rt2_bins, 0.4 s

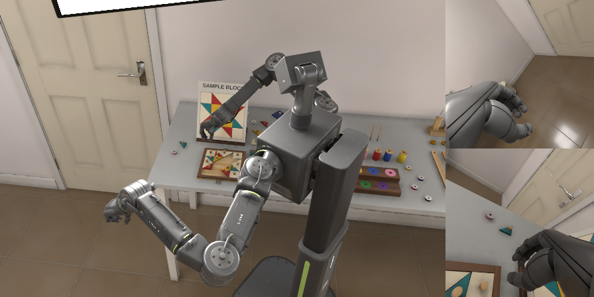R 555 -112 79, -1 -1 -100, 100 0 -1, 17, tips 13 24 105, 20 54 105, 6 54 105, -8 34 55, -18 33 50. L 360 520 247, 1 0 -100, -98 -21 -1, 17, tips 13 -25 104, 20 -54 105, 5 -54 105, -8 -33 56, -18 -33 50. Base. Camera -379 920 1200, 48 -59 -65, -78 -63 -1

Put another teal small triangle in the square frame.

0 180 146 126 128 129 185 201 128 128 128 128 128 128 128 128 128 128 128 128 128 128 128 128 128 128 128 128 128 201 128 128 128 128 128 128 128 128 128 128 128 128 128 128 128 128 128 128
